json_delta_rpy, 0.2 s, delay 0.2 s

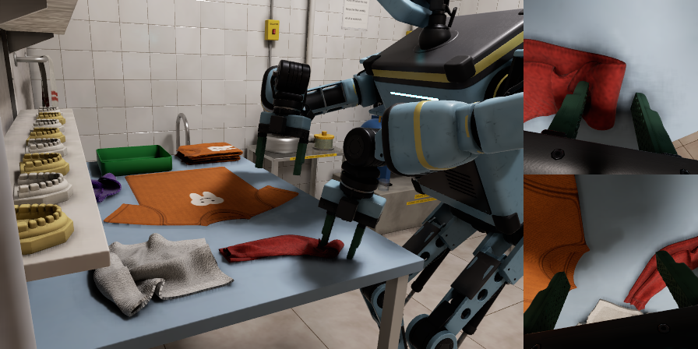R 503 -33 888, 19 16 -97, -66 75 0, 90. L 452 178 778, 14 -13 -98, -69 70 -19, 45. Base. Camera 828 797 1129, -31 -91 -28, -95 32 3

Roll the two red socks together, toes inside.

{"left": {"position": {"x": 1.6, "y": -1.3, "z": -0.1}, "rotation": {"roll": -0.6, "pitch": -0.5, "yaw": 0.0}, "grip": 0.31}}
